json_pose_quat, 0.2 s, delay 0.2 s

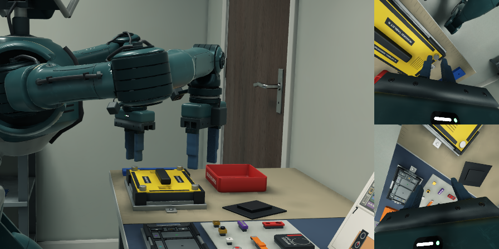R 411 -204 134, 0 0 -100, 67 74 0, 70. L 298 106 81, 1 1 -100, -55 83 0, 23. Base. Camera 160 -1318 371, 19 97 -14, 98 -19 3
{"right": {"position": [0.411, -0.204, 0.134], "rotation": [0.000, 0.358, 0.934, -0.001], "gripper": 0.070}, "left": {"position": [0.298, 0.106, 0.081], "rotation": [0.006, -0.288, 0.957, 0.002], "gripper": 0.023}, "base": [0.000, 0.000, 0.000]}

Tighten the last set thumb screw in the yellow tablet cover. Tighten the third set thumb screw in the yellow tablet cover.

{"right": {"position": [0.411, -0.204, 0.133]}, "left": {"position": [0.300, 0.107, 0.071], "rotation": [0.006, -0.288, 0.958, 0.001]}}
